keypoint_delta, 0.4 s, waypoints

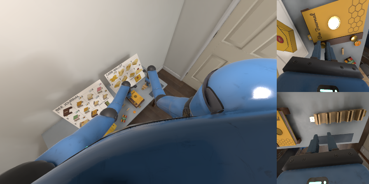R 112 838 538, 0 100 0, 64 0 77, 30. L -102 881 407, 0 100 0, 35 0 -94, 18. Base. Camera 951, 0 89 46, 100 0 0

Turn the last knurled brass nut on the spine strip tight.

R500500500500500500500500500 L500500501476500517523500481 B500500500
